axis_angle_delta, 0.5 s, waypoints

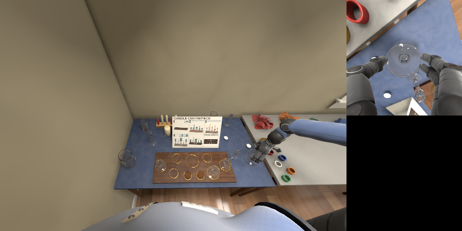R 524 -669 98, -1 0 -100, -80 60 0, 86, tips 0 -56 176, 15 52 178, -15 53 178. Base. Camera 134 -12 985, 68 0 -74, -1 -100 -1

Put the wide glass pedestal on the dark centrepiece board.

position: -0.7 0.8 2.8; gripper: 7.2; thumb: 0.0 2.8 -0.4; index: 0.0 -2.3 -0.3; middle: 0.0 -2.3 -0.3
base: 0.0 0.0 0.0
